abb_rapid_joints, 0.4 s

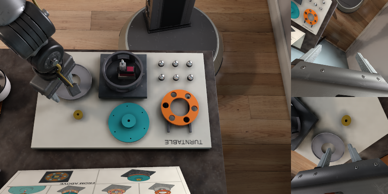R joints 96 66 -123 105 -63 -4 -101, 424 -486 800, 0 0 -100, 74 -67 0, 52. L joints 139 -4 -146 86 -32 52 -167, 566 79 1103, 0 0 -100, -17 98 0, 110. Torso joints 706. Camera 782 -359 1564, -35 11 -93, 21 98 3
T_ROB_R: MoveAbsJ [96.1,66.0,-122.8,104.7,-63.0,-4.3,-100.7], vmax, fine, tool0;
T_ROB_R: g_MoveTo 51.9;
T_ROB_L: MoveAbsJ [138.6,-4.0,-145.6,86.0,-32.1,51.9,-167.0], vmax, fine, tool0;
T_ROB_L: g_MoveTo 110.0;
Set_torso [706.0];

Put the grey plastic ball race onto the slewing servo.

T_ROB_R: MoveAbsJ [94.0,65.4,-123.0,103.5,-61.1,-5.0,-101.3], vmax, fine, tool0;
T_ROB_L: MoveAbsJ [138.6,-4.0,-145.5,86.0,-32.1,51.8,-166.9], vmax, fine, tool0;
